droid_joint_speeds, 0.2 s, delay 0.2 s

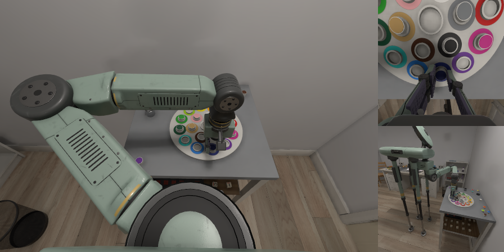R joints -57 101 81 142 76 86 95, 509 -81 836, 0 0 -100, -1 -100 0, 24. Torso joints 603. Base. Head 1 53. Camera 231 1 1324, 60 1 -80, 2 -100 0

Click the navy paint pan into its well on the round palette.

[0.00, 0.00, 0.01, -0.01, 0.00, 0.00, 0.00, 0.70, 0.000, 0.000, 0.000, 0.00, 0.00, 0.00]
